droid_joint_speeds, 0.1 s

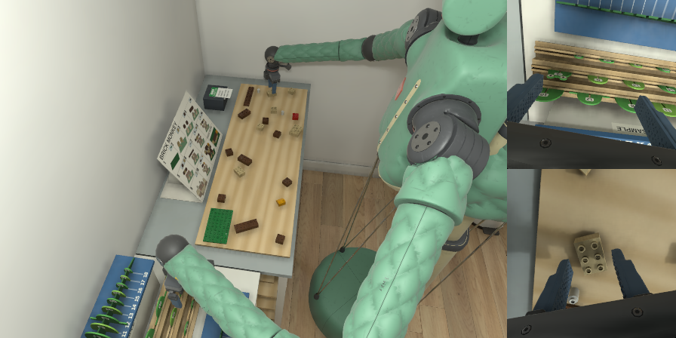R joints 13 53 -20 69 57 -75 -37, 655 -747 815, 0 0 -100, -52 85 0, 48. L joints 31 65 -44 105 67 -85 31, 671 494 1030, 0 0 -100, 0 100 0, 110. Torso joints 946. Base. Camera 358 891 2112, 16 -62 -77, -97 -23 -1

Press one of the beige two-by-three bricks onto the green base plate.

[0.04, -0.08, -0.05, -0.14, -0.04, 0.09, -0.13, 0.56, 0.00, 0.00, 0.00, 0.00, 0.00, 0.00, 0.00, 0.00, 0.000, 0.000, 0.000, 0.00]
